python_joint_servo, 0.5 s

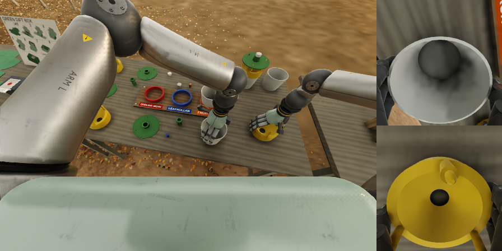R joints 105 69 -125 108 -68 -2 48, 443 -416 36, 0 0 -100, 19 98 0, 126, tips 0 -73 144, 23 69 147, 0 72 146, -23 70 146. L joints 107 -12 -114 94 -62 14 -18, 411 -126 86, 1 0 -100, 83 -56 0, 126, tips 0 76 143, 23 -63 147, 0 -71 146, -23 -63 147. Torso joints 700. Base. Head 0 60. Camera 121 -3 630, 50 0 -87, 0 -100 0
right.servo_j([1.827, 1.208, -2.186, 1.891, -1.183, -0.031, 0.835])
right.gripper.move(0.126)
right.move_thumb(0.000, -0.073, 0.144)
right.move_index(0.023, 0.069, 0.147)
right.move_middle(0.000, 0.072, 0.146)
right.move_ring(-0.023, 0.070, 0.146)
left.servo_j([1.860, -0.210, -1.991, 1.637, -1.078, 0.244, -0.318])
left.gripper.move(0.126)
left.move_thumb(0.000, 0.076, 0.143)
left.move_index(0.023, -0.063, 0.147)
left.move_middle(0.000, -0.071, 0.146)
left.move_ring(-0.023, -0.063, 0.147)
torso.move(0.700)
base.move(0.000, 0.000, 0.000)
head.move(-0.001, 1.048)

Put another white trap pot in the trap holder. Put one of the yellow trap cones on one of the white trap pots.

right.servo_j([1.845, 1.212, -2.200, 1.898, -1.181, -0.028, 0.837])
right.gripper.move(0.122)
right.move_thumb(0.000, -0.072, 0.146)
right.move_index(0.023, 0.060, 0.148)
right.move_middle(0.000, 0.063, 0.147)
right.move_ring(-0.023, 0.061, 0.147)
left.servo_j([1.879, -0.201, -1.973, 1.646, -1.089, 0.259, -0.315])
left.gripper.move(0.110)
left.move_thumb(0.000, 0.068, 0.148)
left.move_index(0.023, -0.060, 0.148)
left.move_middle(0.000, -0.061, 0.148)
left.move_ring(-0.023, -0.060, 0.148)
torso.move(0.697)
